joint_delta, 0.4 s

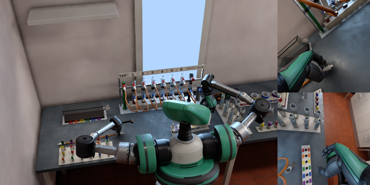R joints 129 63 -97 114 -73 110 -2, 446 -245 231, 26 36 -89, -53 -72 -45, 37, tips 15 21 124, 24 73 125, 6 73 125, -10 40 66, -21 39 59. L joints 117 77 -121 117 -126 48 -122, 525 302 30, -2 -2 -100, -100 -2 2, 10, tips 15 -32 124, 24 -57 125, 6 -57 125, -10 -41 57, -21 -40 52. Torso joints 170. Base. Camera -942 383 1520, 78 -12 -62, -16 -99 -2

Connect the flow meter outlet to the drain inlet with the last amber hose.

R469489506472640421582501t500500500i500500500m500500500r500500500l501500500 L541495542460638525425490t501484495i498508497m500507497r500500499l500499499 T502 B500500500
